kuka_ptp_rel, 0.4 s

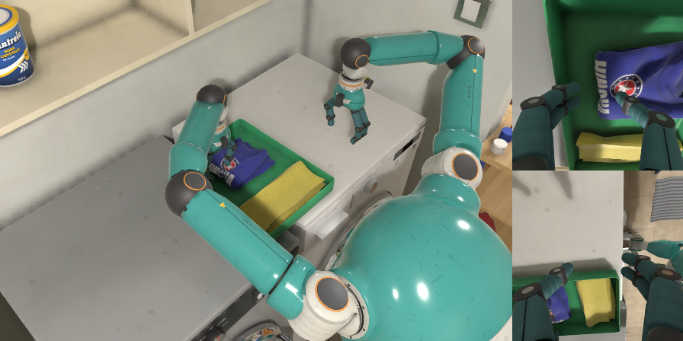R joints 149 91 -90 122 121 -96 -115, 400 -239 138, 0 0 -100, -100 4 0, 70, tips 0 -44 146, 12 43 147, -12 43 147. L joints 136 43 -91 71 -70 88 -35, 596 46 56, 1 0 -100, -1 -100 0, 51, tips 0 35 146, 12 -33 147, -12 -33 147. Torso joints 335. Base. Camera -133 617 1003, 49 -49 -72, -71 -71 -1

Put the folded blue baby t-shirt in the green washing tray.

L: PTP_REL {A1 2.35, A2 -0.71, A3 1.26, A4 -2.68, A5 1.20, A6 3.40, A7 -0.83}
L: GRIP(61.6)
L: SET_thumb({thumb_x 0.0, thumb_y 5.1, thumb_z -0.2})
L: SET_index({index_x 0.0, index_y -5.0, index_z 0.0})
L: SET_middle({middle_x 0.0, middle_y -5.0, middle_z 0.0})
